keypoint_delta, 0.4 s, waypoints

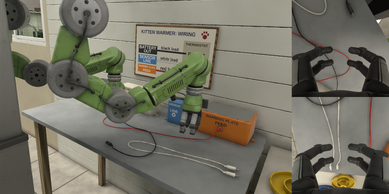R 186 365 750, 1 100 0, 42 0 91, 35, tips 18 -25 131, 18 25 131, -18 25 130, -18 -25 130. L -125 375 924, 2 100 -6, -98 1 -18, 35, tips 18 25 131, 18 -25 131, -18 -25 130, -18 25 130. Base. Camera 466, 1 30 95, 100 -5 0

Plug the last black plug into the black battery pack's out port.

R500500500502500504498500496t500501501i500500500m500500500r500500500 L516510380523497463509498517t500500500i500500500m500500500r500500500 B500500500
